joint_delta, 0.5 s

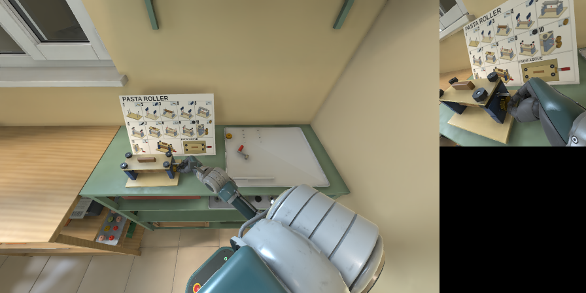R joints -15 14 -4 121 11 -42 70, 494 -126 46, 52 65 -56, 78 -62 0, 0, tips 14 42 124, 17 52 126, 6 44 71, -10 41 62, -21 39 56. Torso joints 722. Base. Head -39 50. Camera 111 -51 619, 50 -40 -77, -63 -78 0

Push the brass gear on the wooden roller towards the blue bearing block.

R530483467451459518519500t502507498i501493498m500500499r500500500l500500500 B500499497
